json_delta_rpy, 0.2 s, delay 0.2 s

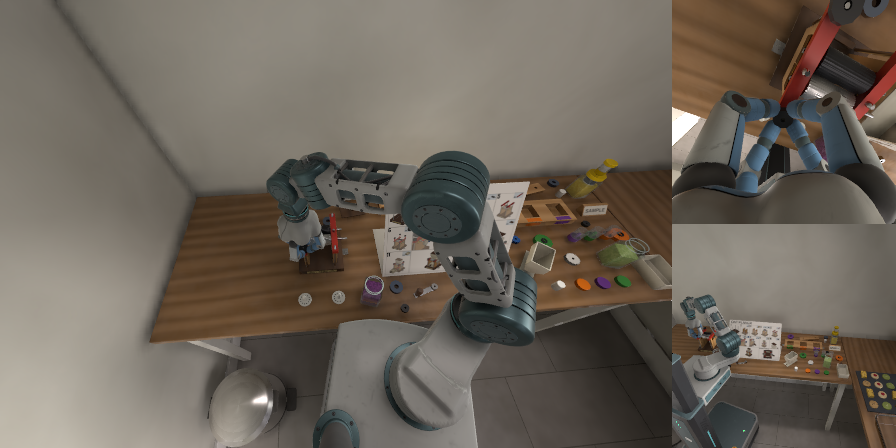R 334 328 160, 0 1 -100, -8 -100 -1, 18, tips 0 -20 156, 18 0 156, 0 18 156, -19 0 156. Base. Head 10 55. Camera 11 176 768, 56 10 -82, 17 -98 0

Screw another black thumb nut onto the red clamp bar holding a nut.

{"arm": {"position": {"x": 0.1, "y": 0.3, "z": -0.4}, "rotation": {"roll": -0.1, "pitch": 0.0, "yaw": 17.1}, "grip": 0.14, "thumb": {"thumb_x": 0.0, "thumb_y": -6.3, "thumb_z": 1.2}, "index": {"index_x": 9.0, "index_y": 0.0, "index_z": 2.7}, "middle": {"middle_x": 0.0, "middle_y": 8.6, "middle_z": 2.7}, "ring": {"ring_x": -7.5, "ring_y": 0.0, "ring_z": 2.2}}}
